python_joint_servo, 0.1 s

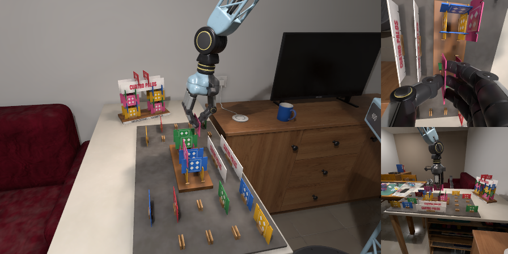R joints -1 35 -5 110 14 30 -48, 712 -18 191, 11 7 -99, 83 54 13, 0, tips 0 -12 175, 30 8 178, 0 9 178, -30 9 178. Torso joints 629. Base. Camera 471 686 552, 31 -82 -47, -93 -36 2
arm.servo_j([-0.013, 0.606, -0.090, 1.917, 0.249, 0.527, -0.845])
arm.gripper.move(0.000)
arm.move_thumb(0.000, -0.012, 0.175)
arm.move_index(0.030, 0.008, 0.178)
arm.move_middle(0.000, 0.009, 0.178)
arm.move_ring(-0.030, 0.009, 0.178)
torso.move(0.629)
base.move(0.000, 0.000, 0.000)

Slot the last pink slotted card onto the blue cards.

arm.servo_j([-0.109, 0.575, -0.091, 1.990, 0.248, 0.484, -0.756])
arm.move_thumb(0.000, -0.002, 0.171)
arm.move_index(0.030, 0.002, 0.175)
arm.move_middle(0.000, 0.003, 0.176)
arm.move_ring(-0.030, 0.004, 0.176)
